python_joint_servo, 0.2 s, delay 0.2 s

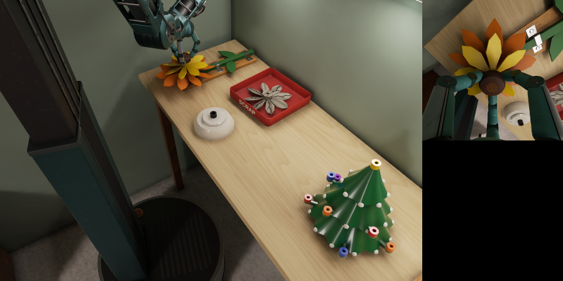R joints -58 18 72 39 -81 101, 245 388 114, 0 -1 -100, 69 -72 1, 42, tips 0 -29 152, 24 14 151, -26 15 152. Torso joints 840. Base. Camera 138 -679 805, 11 67 -73, 97 -23 -6
arm.servo_j([-1.008, 0.316, 1.254, 0.678, -1.421, 1.765])
arm.gripper.move(0.042)
arm.move_thumb(0.000, -0.029, 0.152)
arm.move_index(0.024, 0.014, 0.151)
arm.move_middle(-0.026, 0.015, 0.152)
torso.move(0.840)
base.move(0.000, 0.000, 0.000)

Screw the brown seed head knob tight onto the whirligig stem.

arm.servo_j([-1.113, 0.164, 1.472, 0.277, -0.989, 2.696])
arm.gripper.move(0.029)
arm.move_thumb(0.000, -0.031, 0.152)
arm.move_index(0.026, 0.014, 0.151)
arm.move_middle(-0.027, 0.015, 0.152)
